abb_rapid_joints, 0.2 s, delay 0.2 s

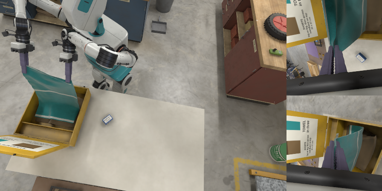R joints 138 59 -114 120 -83 58 -55, 502 -171 392, 60 32 -74, -65 -35 -68, 3. L joints 140 8 -97 115 103 -98 38, 386 54 390, 60 32 -74, -65 -35 -68, 4. Torso joints 398. Base. Camera 586 634 1330, -39 -17 -90, -60 79 11
T_ROB_R: MoveAbsJ [138.3,58.5,-113.7,120.2,-83.5,58.0,-54.5], vmax, fine, tool0;
T_ROB_R: g_MoveTo 3.3;
T_ROB_L: MoveAbsJ [139.8,7.6,-97.1,115.2,102.6,-98.2,38.2], vmax, fine, tool0;
T_ROB_L: g_MoveTo 4.3;
Set_torso [398.0];
Set_base [0.0,0.0,0.0];

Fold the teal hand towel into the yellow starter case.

T_ROB_R: MoveAbsJ [138.2,59.4,-113.8,121.1,-83.4,58.7,-54.6], vmax, fine, tool0;
T_ROB_R: g_MoveTo 0.1;
T_ROB_L: MoveAbsJ [139.3,7.1,-96.9,115.7,103.0,-97.8,39.5], vmax, fine, tool0;
T_ROB_L: g_MoveTo 0.0;
